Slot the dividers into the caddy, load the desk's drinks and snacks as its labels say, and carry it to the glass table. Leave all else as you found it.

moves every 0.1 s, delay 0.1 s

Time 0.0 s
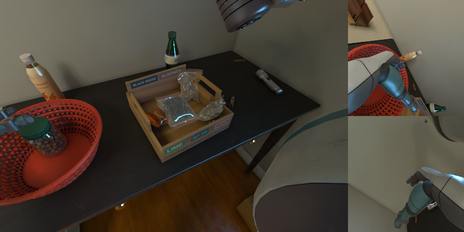C547 R567523392510516598599498490119t521486652i530630654m506630655e620459311 L412570311554510583580463453119t521513652i530370654m506370654e422644181 E455547

hold
R500499500 L500498500
R500495500e501496500 L500495500e501496501
R500490500e501491500 L500490500e503491502
R501485499e502486500 L500485500e504486502
R501482499e502483500 L500481499e504482502
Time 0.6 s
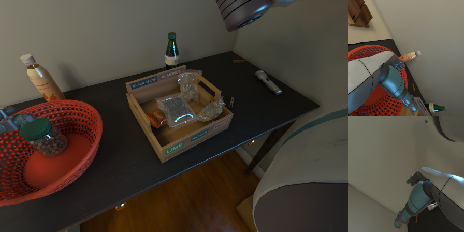C547 R566523392510516598599498490119t521486652i530630654m506630655e620458311 L412569311554509584580463452119t521513652i530370654m506370654e422644182 E455547

R500478500e502480499 L500477499e503479502
R500474500e502479498 L501474500e500477504
R500472500e503478496 L501472501e499476505
R500473500e503478497 L500473500e499476504
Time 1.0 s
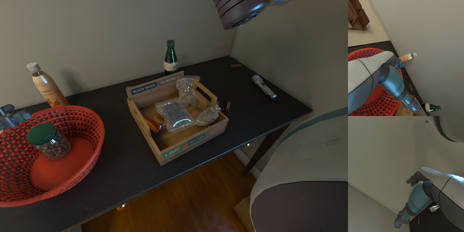C547 R565522393511516598599498490119t521486652i530630654m506630655e620458312 L410568313554509583580463452119t521513652i530370654m506370654e420643186 E455547

R500476500e502479499 L500476500e501478501
R500478500501500501500e502480500 L500478500500500501500e502479500
R500478500e502480500 L500478500e502479501
R500477500e502480500 L499477500e501478501
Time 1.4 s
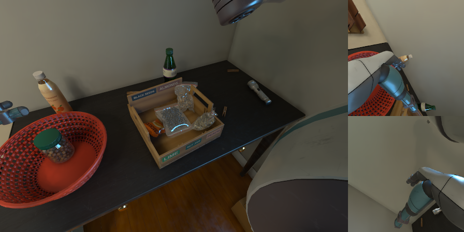C547 R563521395510516598599499490119t521486652i530630654m506630655e619459313 L409567315554510583580463452119t521513652i530370654m506370654e419644188 E455547

R500478500e501480501 L500478500e501478500
R500477500e502480500 L500477500e501478500
R500478500e502480500 L500478500e502478500
R500477500e502479500 L500476500501500500500e501477500
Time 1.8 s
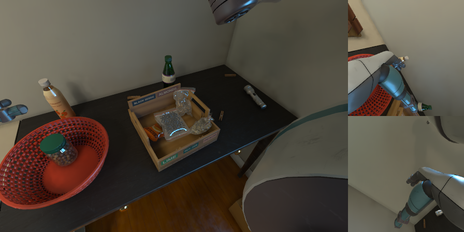C547 R562521397511516598599499489119t521486652i530630654m506630655e618460315 L407567316554510584580464452119t521513652i530370654m506370654e418644190 E455547

R500478500e502480500 L500477500e502478499
R500479499e502480501 L500478500e502478499
R500478499e502480501 L500478500e502477500
R500478500e502480501 L500478500e503476499
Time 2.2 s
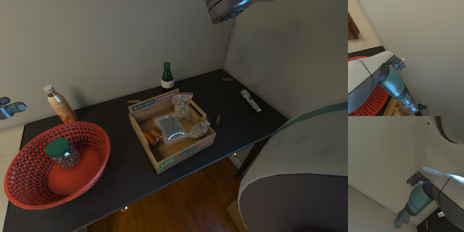C547 R560522398511516598599499489119t521486652i530630654m506630655e617462317 L405567318554509584580464452119t521513652i530370654m506370654e417644192 E455547

R500477500e502479501 L500477500e503476499
R500477500e502479502 L500477500e503475498
R500476500e503479501 L500476500e503474498
R500478500e503479502 L500477499e504474497
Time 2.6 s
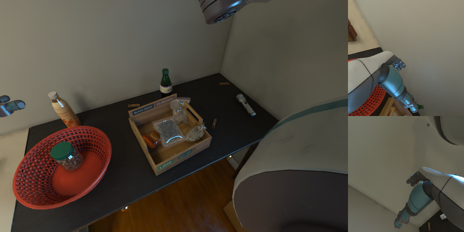C547 R557523401511515598599499489119t521486652i530630654m506630655e615464320 L402568321554509584580464452119t521513652i530370654m506370654e415644194 E455547

R500479500e502479503 L500478499e505474497
R500478500e502479503 L500478500e506474496
R500477500e502478502 L500478500e506473496
R499479500500499500500e501479503 L500480500e507474495
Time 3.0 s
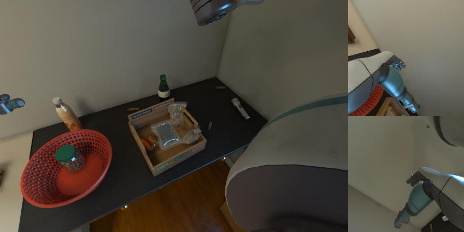C547 R553525405511515598599499489119t521486652i530630654m506630655e612466325 L398570325554509584580464452119t521513652i530370654m506370654e413645197 E455547

R499483500e500481505 L500484500e509475493
R499487500e499483507 L500487500e511476491
R499492501e497487507 L500493500499500500500e510482492
R498498502499500499500e495492505 L499500501499500499500e507491496
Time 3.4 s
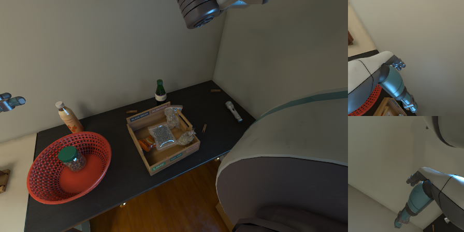C547 R547529411510515598599499490119t521486652i530630654m506630655e605470334 L392575331554509583580464452119t521513652i530370654m506370654e411647200 E455547

R497502502 L499505501499500499500
R498500502
hold
hold
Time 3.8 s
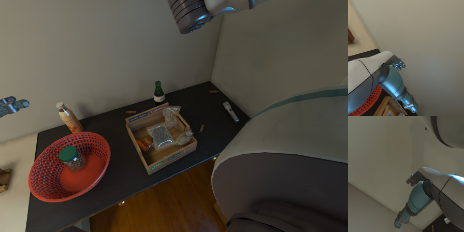C547 R545532413511516598599498490119t521486652i530630654m506630655e603471336 L391578332554509583579462452119t521513652i530370654m506370654e411648200 E455547

hold
E505500
E524499
E554497
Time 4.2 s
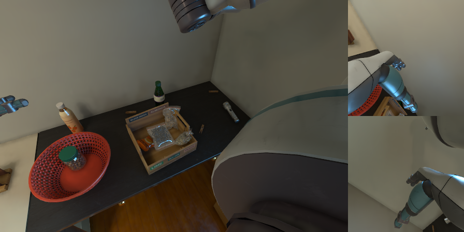C547 R549531412513516598599498487119t521486652i530630654m506630655e605471334 L393577335556510582579463451119t521513652i530370654m506370654e410648202 E456547

E589495
E619494
E638493
E643493
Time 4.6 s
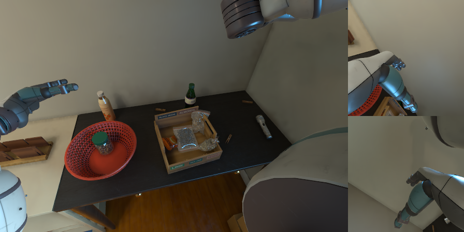C546 R608531384545516588589498454119t521486652i530630654m506630655e634472292 L435578365581510558557463427119t521513652i530370654m506370654e406648234 E476546

E633493
E610494
E575496
hold
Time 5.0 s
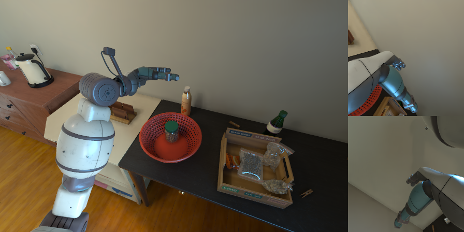C545 R673532307584516552553498415119t521486652i530630654m506630655e647472214 L514578379599510509512463408119t521513652i530370654m506370654e422649282 E507544

hold
hold
hold
hold
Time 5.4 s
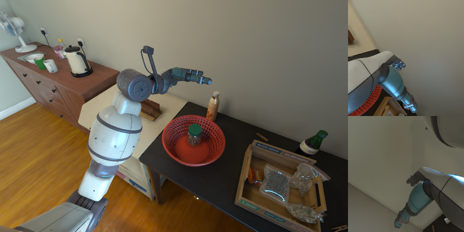C544 R680532290588516544545498411119t521486652i530630654m506630655e645472200 L528578377600510499503463407119t521513652i530370654m506370654e428649289 E512544

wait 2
R500500500
R500502500500500501500
R501507500501500503500e502502498
R502512500502500506500e503504496
R503516500504500508500e504506495
R503521500505499510500e505508494
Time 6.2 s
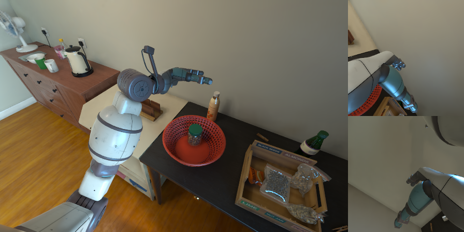C544 R680536290587520544545503411119t521486652i530630654m506630655e647474199 L528578377600509499503463407119t521513652i530370654m506370654e428649289 E512544

R503526501505499512500e506510493
R502531501506500514500e508512492
R500536502508500517500e509515492
R498538504510500519500e509516489
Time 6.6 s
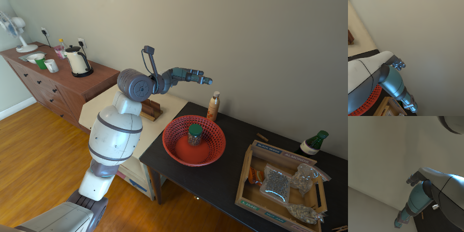C544 R681548291583531547544518412119t521486652i530630654m506630655e650479196 L528578377600510499503463407119t521513652i530370654m506370654e428649289 E512544

R494541505511501521500e510517490
R490546506512502523500e511521491
R485545509513502525500e511522488
R480548511514503527500e512525489
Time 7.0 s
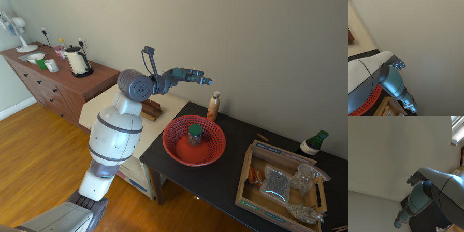C544 R677566294572545553533545417119t521486652i530630654m506630655e654487193 L528578377600509499503463407119t521513652i530370654m506370654e428649289 E512544

R474547514516504528500e512526489
R468545518518505530500e512528489
R462542521519507532500e512530490
R457536525519509534500e512531492
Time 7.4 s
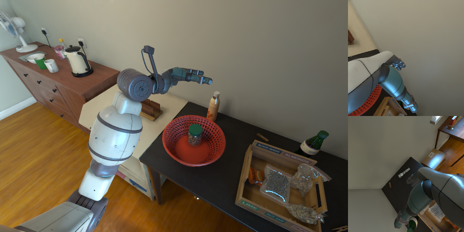C544 R665586301555557561504571430119t521486652i530630654m506630655e659499189 L528578377600510499503463407119t521513652i530370654m506370654e428649289 E512544

R453530528519510536500e512534492
R450523532520511537500e511535493
R448515536520513539500e511538494
R447506539520514540500e510539497
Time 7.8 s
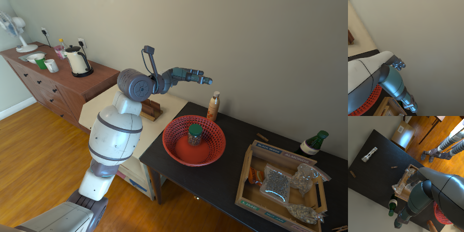C544 R645598314535561571456578455119t521486652i530630654m506630655e664514188 L528578377600510499503463407119t521513652i530370654m506370654e428649289 E512544

R449496541520516541500e509539498
R453486543519517542500e508539500
R458479544517518543500e507539505
R464474544516519544500e506540506
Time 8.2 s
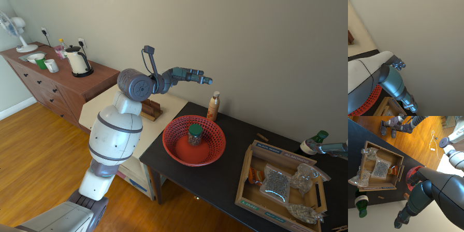C544 R623595332519557580411545489119t521486652i530630654m506630655e668530189 L528578377600509499503463407119t521513652i530370654m506370654e428649289 E512544

R472467544515520545500
R480463544514520545500
R489465542511520545500
R497465541510520545500
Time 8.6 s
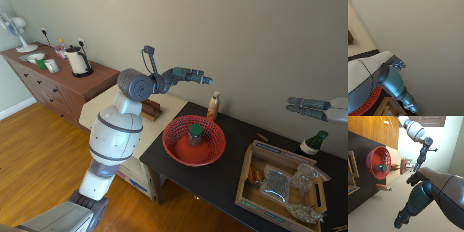C544 R612582349509550586404483520119t521486652i530630654m506630655e670547193 L528579377600510499503463407119t521513652i530370654m506370654e428649289 E512544

R504467539508521545500
R510473538506521544500
R515478536505520543500
R518487532503520542500
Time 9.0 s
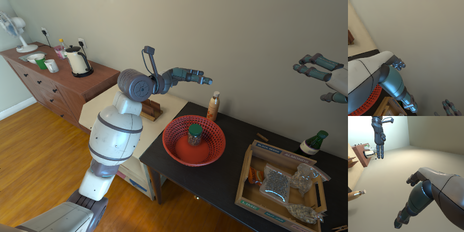C544 R614569365503547588442429540119t521486652i530630654m506630655e670561201 L528578377600510499503463407119t521513652i530370654m506370654e428649289 E512544

R521494529502520541500
R521501527500519539500
R520509524498518538500e493534526
R517515522497518536500e493528526
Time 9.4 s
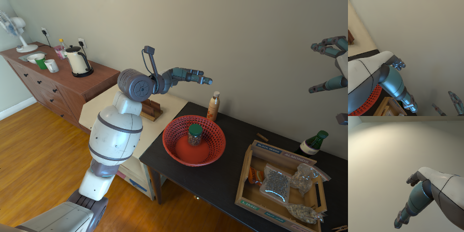C544 R622568377499547588503412547119t521486652i530630654m506630655e667575211 L528578377600510499503463407119t521513652i530370654m506370654e428649290 E512544

R514522519495517534500e491527527
R509524517494516531500e490524527
R505529514493515529500e490522526
R501530512492515527500e490520526
